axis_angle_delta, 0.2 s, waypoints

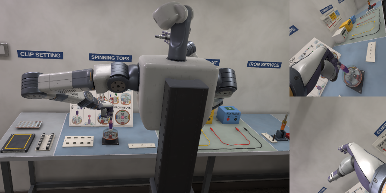R 570 -32 1430, 50 86 11, 86 -51 8, 96, tips 15 -12 123, 21 106 124, 4 106 125, -13 107 122, -28 104 102. L 422 247 956, 17 -27 -95, -63 71 -32, 0, tips 22 -44 80, 18 -48 125, 6 -43 74, -10 -40 67, -22 -38 60. Base. Camera -884 260 1594, 92 -14 -35, -13 -99 8

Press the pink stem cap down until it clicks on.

right position: 0.0 0.0 0.0
left position: -0.1 0.1 -1.0; rotation: 0.49 -0.85 -0.21 0.1; thumb: 0.0 0.0 0.0; index: 0.0 0.0 0.0; middle: 0.0 0.0 0.0; ring: 0.0 0.0 0.0; little: 0.0 0.0 0.0
base: 0.0 0.0 0.0
